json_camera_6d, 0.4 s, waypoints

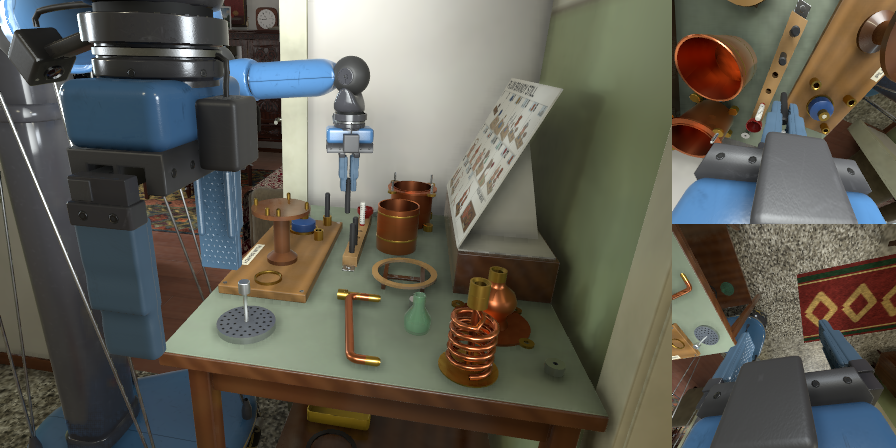R -94 38 275, -2 93 35, -19 34 -92, 94. L 26 -85 957, -2 94 35, -100 1 -7, 11. Base. Camera 1176, 2 -94 -35
{"right": {"position": [-0.094, 0.038, 0.275], "rotation": [0.982, 0.087, -0.166, -0.186, 0.344, -0.920], "gripper": 0.094}, "left": {"position": [0.026, -0.085, 0.957], "rotation": [0.067, 0.350, -0.934, -0.998, 0.007, -0.069], "gripper": 0.011}, "base": [0.000, 0.000, 0.000]}

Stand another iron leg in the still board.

{"right": {"position": [-0.094, 0.037, 0.275], "rotation": [0.982, 0.086, -0.167, -0.186, 0.343, -0.921], "gripper": 0.094}, "left": {"position": [-0.074, -0.120, 1.013], "rotation": [0.067, 0.351, -0.934, -0.998, 0.004, -0.070], "gripper": 0.007}, "base": [0.000, 0.000, 0.000]}
